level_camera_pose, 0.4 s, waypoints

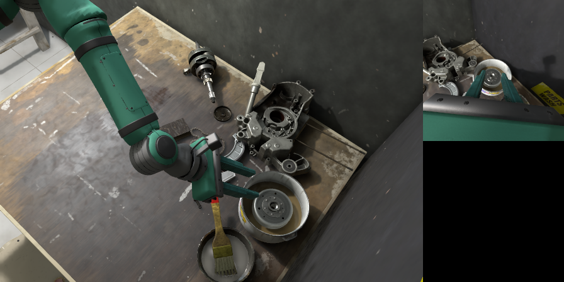R 127 771 331, 77 64 6, 7 0 -100, 46. Camera 983, 4 87 50, 100 -4 0
R532693333577564506507500400046

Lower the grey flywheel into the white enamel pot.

R532693332577564505507500400046
